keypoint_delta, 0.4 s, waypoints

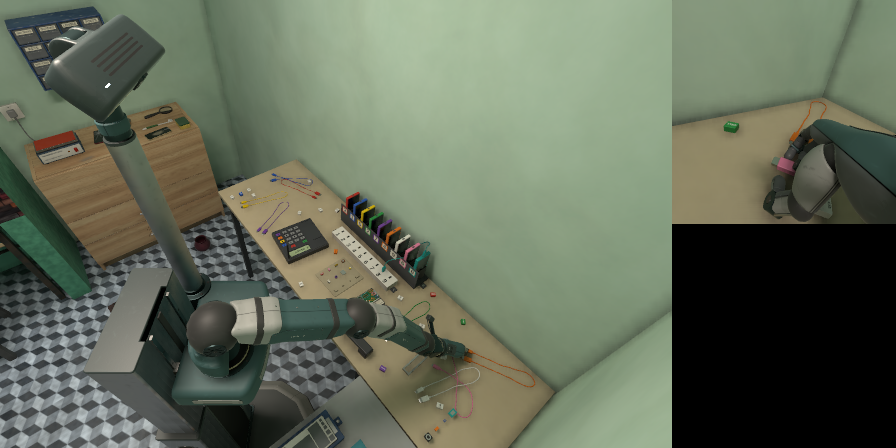R 441 1253 570, 17 87 47, 94 0 -34, 15, tips 17 26 106, 17 68 108, 6 44 74. Base. Camera 1249, 1 73 69, 100 -1 0

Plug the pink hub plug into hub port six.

R499505500507500498493500503t500504500i501493500m500500499 B500500500
